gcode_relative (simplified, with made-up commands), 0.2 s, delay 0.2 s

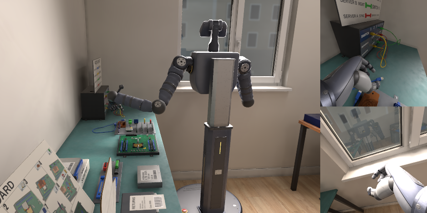R 510 -201 298, 35 74 -58, 91 -43 0, 17, tips 15 25 124, 15 69 125, 6 44 74, -10 40 66, -21 39 60. L 215 626 109, 42 -53 -73, -78 -62 0, 17, tips 15 -24 124, 15 -69 125, 6 -43 74, -9 -40 65, -21 -39 59. Base. Camera -1548 650 577, 95 -17 -25, -18 -98 1

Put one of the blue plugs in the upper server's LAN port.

T2 G91 G1 X4.6 Y-1.7 Z-15.5 A0.0 B0.0 C0.0 S16.8
